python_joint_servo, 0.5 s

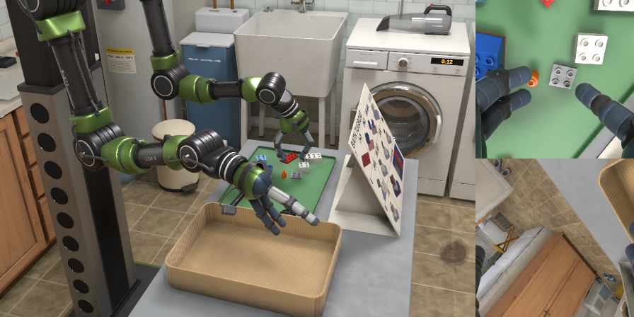R joints 18 6 105 -4 -29 -153, 677 -381 1058, 72 1 -69, -59 53 -60, 126, tips 0 -75 146, 12 74 147, -12 74 147. L joints -5 1 99 -16 -63 -155, 533 205 874, -1 -1 -100, 95 30 -1, 39, tips 0 28 145, 12 -29 146, -12 -29 146. Torso joints 712. Base. Camera 871 -1201 1676, -30 82 -49, 94 33 -3
right.servo_j([0.311, 0.107, 1.828, -0.064, -0.507, -2.673])
right.gripper.move(0.126)
right.move_thumb(0.000, -0.075, 0.146)
right.move_index(0.012, 0.074, 0.147)
right.move_middle(-0.012, 0.074, 0.147)
left.servo_j([-0.089, 0.013, 1.726, -0.271, -1.101, -2.702])
left.gripper.move(0.039)
left.move_thumb(0.000, 0.028, 0.145)
left.move_index(0.012, -0.029, 0.146)
left.move_middle(-0.012, -0.029, 0.146)
torso.move(0.712)
base.move(0.000, 0.000, 0.000)

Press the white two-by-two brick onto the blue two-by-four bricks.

right.servo_j([0.311, 0.105, 1.830, -0.063, -0.507, -2.673])
left.servo_j([-0.003, 0.080, 1.619, -0.260, -1.047, -2.739])
left.gripper.move(0.042)
left.move_thumb(0.000, 0.030, 0.145)
left.move_index(0.012, -0.029, 0.147)
